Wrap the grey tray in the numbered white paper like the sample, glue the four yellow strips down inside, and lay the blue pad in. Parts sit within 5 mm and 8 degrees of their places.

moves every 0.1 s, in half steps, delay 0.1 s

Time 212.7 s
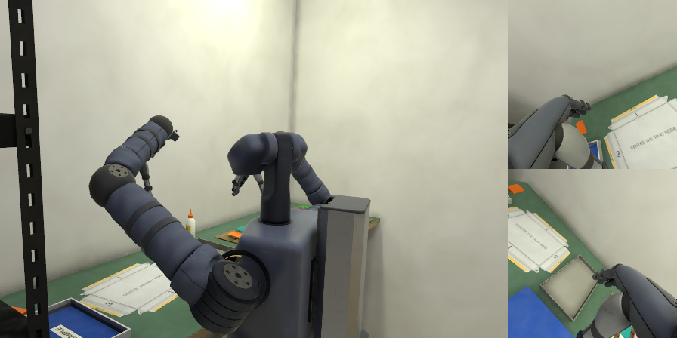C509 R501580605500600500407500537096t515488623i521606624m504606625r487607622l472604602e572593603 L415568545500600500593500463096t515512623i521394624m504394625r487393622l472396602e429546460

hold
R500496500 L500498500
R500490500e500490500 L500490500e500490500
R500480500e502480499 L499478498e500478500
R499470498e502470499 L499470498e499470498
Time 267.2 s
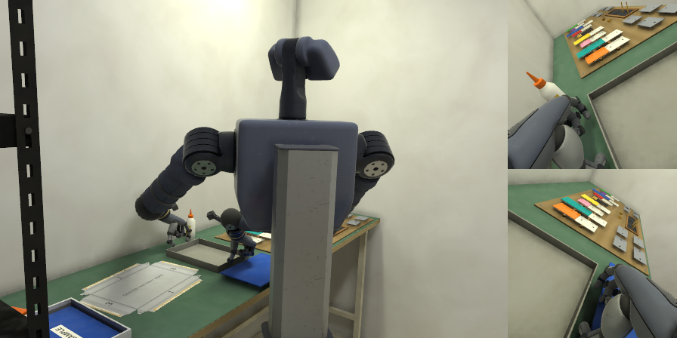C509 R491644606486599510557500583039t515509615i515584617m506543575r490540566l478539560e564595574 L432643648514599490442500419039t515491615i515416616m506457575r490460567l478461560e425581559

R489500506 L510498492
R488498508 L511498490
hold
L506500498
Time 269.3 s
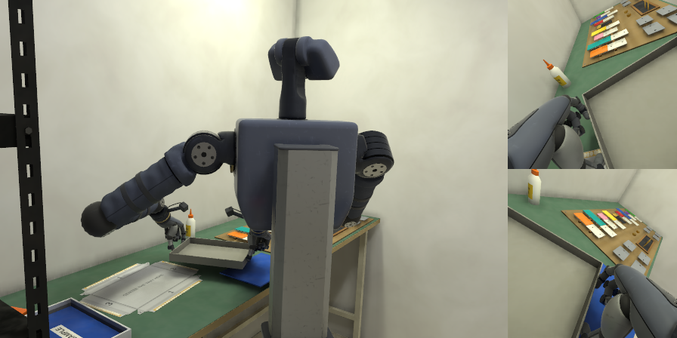C509 R504633592484599504520499598040t515509616i516584616m506543575r490540566l478539560e584589584 L437632606515599497478500402040t515491616i515416616m506457575r490460567l478461560e403579510

R514498478498482501500e526488508 L518498435499482498500
R508498485498488501500t505500500 L514498455499488498500
R502498493501492502500 L511500475499494498500
R499498498i501500501 Lt504500500i500501500
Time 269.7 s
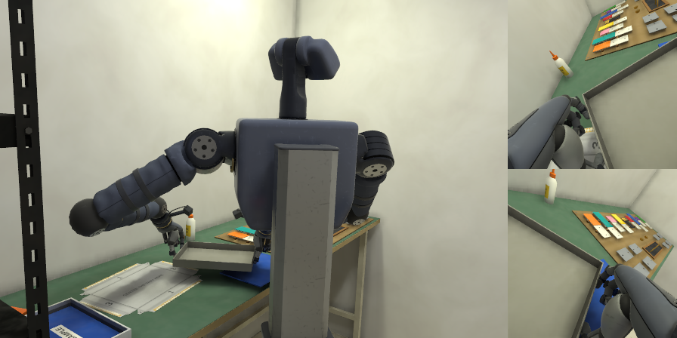C509 R508633587483599501508500600039t515509615i515584616m506543575r490540566l478539560e591587585 L440632593516599499490501400040t515491615i515415616m506457575r490460567l478461560e402573495

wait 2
Lt505500501
Li501501500
B501500501
B502500503
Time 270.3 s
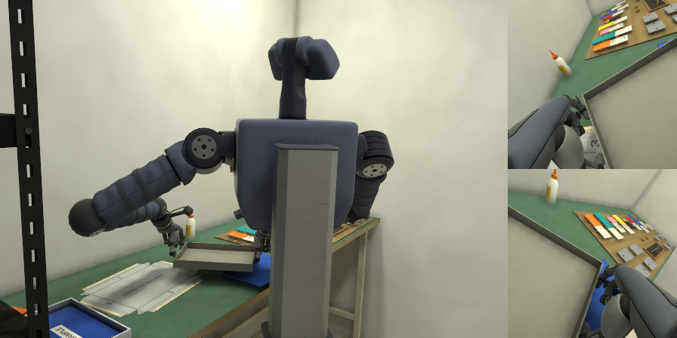C509 R508633587483599501507500600039t515509615i515585616m506543575r490540566l478539560e592587585 L440632593516599499490501401040t515491616i515416616m506457575r490460567l478461560e402573495

Rt505499500 B503500504
Rt505499501i500499500 B504500505
B505500506
B505500507
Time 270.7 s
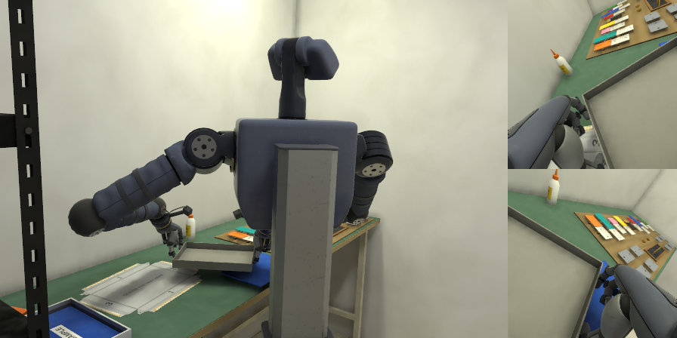C509 R507633588483599501506500600040t515509615i515584616m506543575r490540566l478539560e591587587 L439632593516599499491500400040t515491616i515416616m506457575r490460567l478461560e402573495

Rt505500500 Lt505500499i501500500 B506500508
B507500509
B508500509
Ri500501500 B508500510
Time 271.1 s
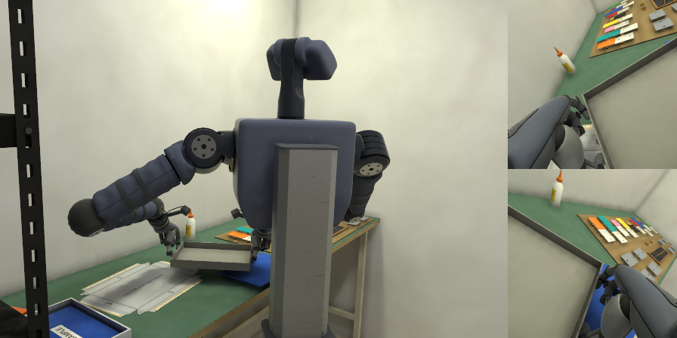C509 R505633590483599501504500600039t515509616i515584616m506543575r490540566l478539560e588587591 L436632594516599499493501400040t515491615i515416616m506457575r490460567l478461560e401573495

Ri501501500 B508500511
Rt505500499 B509500511
B509500511
B510500512
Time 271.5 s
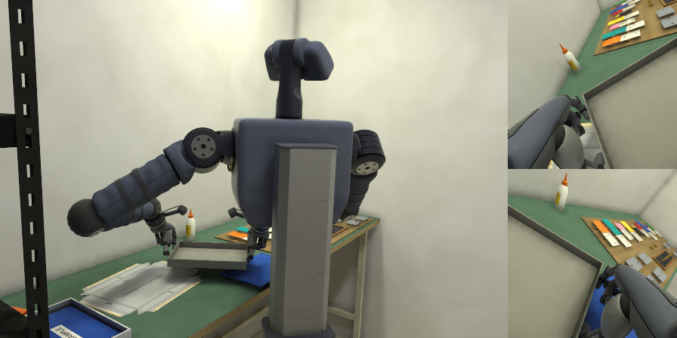C509 R501633593483599500500500600039t515509615i515584616m506543575r490540566l478539560e585587596 L433632594516599500496501400040t515491615i515415616m506457575r490460567l478461560e401573494

B510500513
B510500513
B510500513
R495496497 B511500513
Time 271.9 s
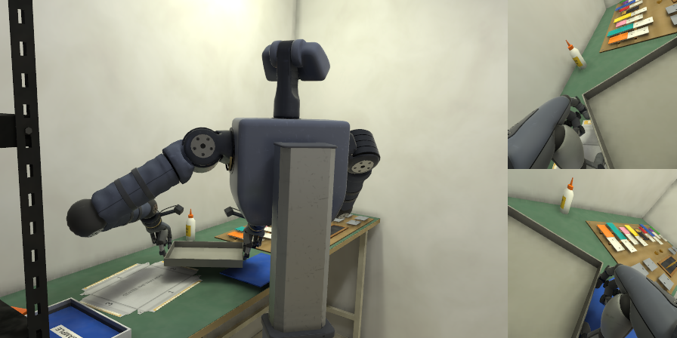C509 R497633597483599500497500600040t515509615i515585616m506543575r490540566l478539560e581587603 L429632595516599500500500400040t515491615i515415616m506457575r490460567l478461560e401573494

Li500501500 B511500514
Rt505500501 Lt504500500 B511500514
Lt504500501 B511500513
B510500512
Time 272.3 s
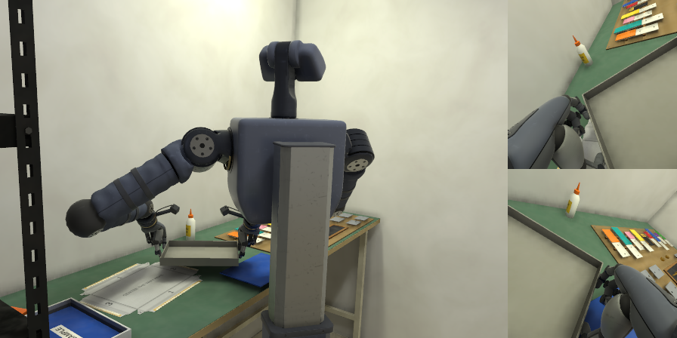C509 R492633600483599499492500600040t515509615i515585616m506543575r490540566l478539560e575587611 L424632596516599501505500400040t515491615i515416616m506457575r490460567l478461560e401573493

Rt504500500i500499500 B510500513
B510500513
B510500512
Rt504500500 B509500511
